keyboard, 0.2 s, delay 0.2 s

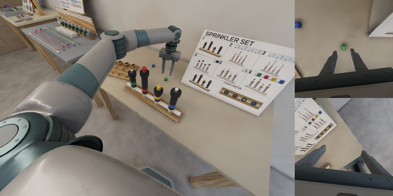R 565 152 239, 0 100 0, 9 0 -100, 128. L 141 495 653, 0 100 -1, 88 0 -47, 48. Base. Camera 570, 0 77 64, 100 0 0

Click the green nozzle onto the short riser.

-
